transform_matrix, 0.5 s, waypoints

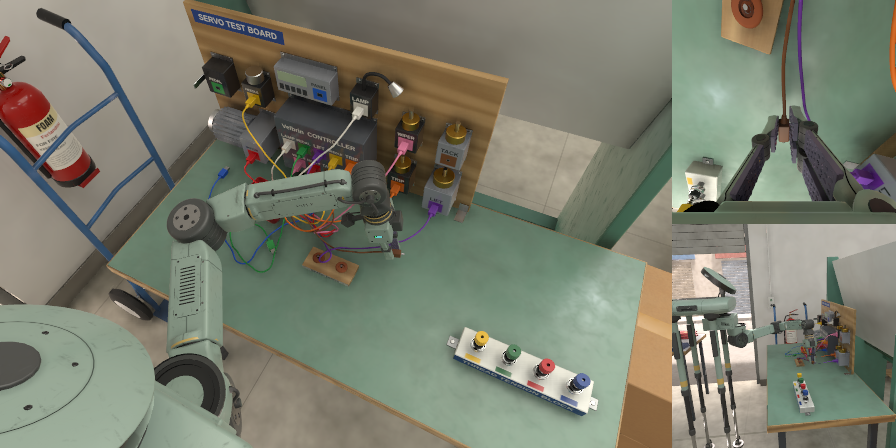R 729 -125 69, 6 -18 -98, 95 31 0, 13. Base. Camera 199 -319 1008, 48 30 -83, 45 -89 -6
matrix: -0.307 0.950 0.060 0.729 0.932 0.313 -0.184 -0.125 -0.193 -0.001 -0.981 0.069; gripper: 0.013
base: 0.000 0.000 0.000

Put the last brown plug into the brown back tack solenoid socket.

matrix: -0.782 0.604 0.152 0.737 0.594 0.797 -0.111 -0.136 -0.189 0.003 -0.982 0.180; gripper: 0.000
